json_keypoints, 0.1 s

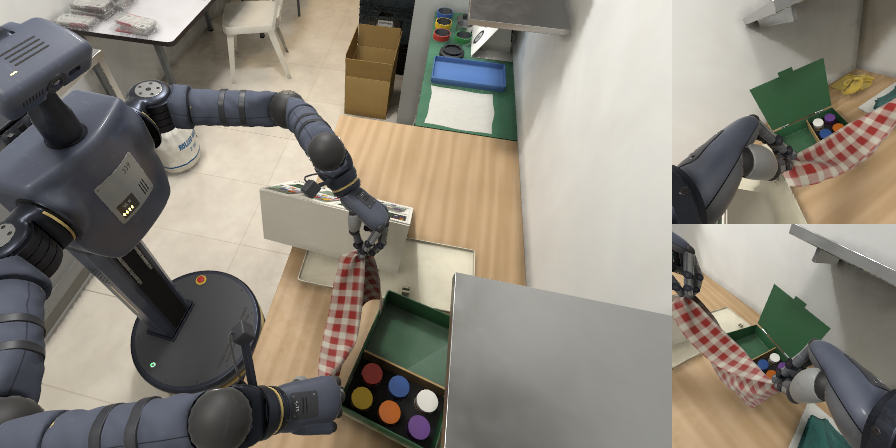R 666 -269 320, -3 30 -95, 94 34 7, 0, tips 16 43 124, 25 48 125, 6 48 126, -11 43 56, -22 42 51. L 667 13 319, 3 -32 -95, -99 13 -8, 0, tips 12 -39 125, 26 -46 124, 7 -52 126, -10 -43 56, -22 -42 51. Base. Camera 735 -415 1002, -17 57 -81, 96 29 0
{"right": {"points": [669.7, -304.3, 434.6, 656.4, -272.3, 319.3, 675.1, -265.5, 320.7], "thumb": [16.1, 43.0, 124.2], "index": [24.6, 47.5, 124.8], "middle": [6.1, 48.5, 126.4], "ring": [-10.5, 43.0, 55.8], "little": [-21.9, 41.6, 50.9]}, "left": {"points": [663.6, 51.4, 432.3, 657.6, 14.2, 317.9, 677.4, 11.6, 319.5], "thumb": [11.8, -39.1, 125.1], "index": [25.8, -46.2, 124.4], "middle": [7.0, -52.1, 126.4], "ring": [-10.2, -43.1, 56.2], "little": [-21.8, -41.5, 51.2]}, "base": [0.0, 0.0, 0.000]}

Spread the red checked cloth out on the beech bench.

{"right": {"points": [668.4, -320.7, 428.6, 654.2, -273.3, 318.8, 673.6, -268.3, 320.3], "thumb": [18.3, 70.4, 111.1], "index": [19.0, 33.9, 118.8], "middle": [4.4, 34.2, 117.7], "ring": [-10.6, 42.8, 55.6], "little": [-21.5, 41.5, 51.2]}, "left": {"points": [658.5, 66.8, 426.0, 654.8, 14.4, 317.6, 675.2, 13.9, 319.1], "thumb": [18.2, -71.7, 110.5], "index": [18.6, -34.2, 118.9], "middle": [4.6, -36.0, 117.2], "ring": [-10.4, -43.4, 56.0], "little": [-21.4, -41.5, 51.2]}, "base": [0.1, 0.0, 0.000]}
